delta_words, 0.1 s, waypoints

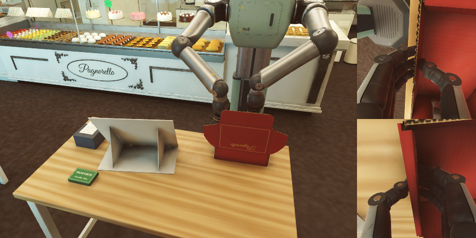R 171 812 989, -1 100 0, 97 1 -25, 4, tips 0 -12 142, 23 9 144, 0 9 143, -23 9 143. L 336 787 1028, 4 99 16, -25 17 -95, 0, tips 0 9 144, 23 -5 146, 0 -5 146, -23 -5 146. Base. Camera 1642, -2 55 83, 100 3 0

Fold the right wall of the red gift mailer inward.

R right 2 down 12 tipaway 0 close 4t500520489i500491497m500490497r500491497 L down 4 tipaway 0t500478488i500516492m500516491r500517491 B500500500
